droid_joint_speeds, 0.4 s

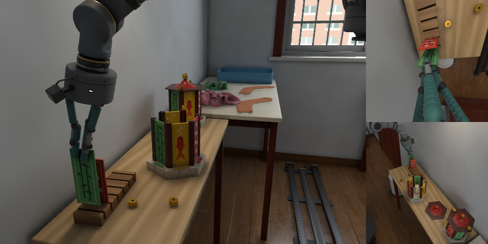R joints -12 4 71 53 -15 48 55, 784 101 947, 27 1 -96, -81 -54 -23, 10. Torso joints 893. Base. Camera 397 611 1214, 26 -91 -31, -96 -27 -1

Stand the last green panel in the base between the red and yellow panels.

[-0.02, 0.02, -0.45, -0.02, -0.23, 0.58, 0.08, 0.93, 0.000, 0.000, 0.000, 0.000]
